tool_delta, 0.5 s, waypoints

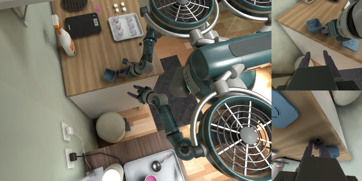R -42 938 460, -57 79 24, -40 0 -92, 23. L 26 891 330, -51 71 47, 64 -5 77, 40. Camera 954, 5 94 35, 100 -5 0

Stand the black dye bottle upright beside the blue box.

R498497485499509507477
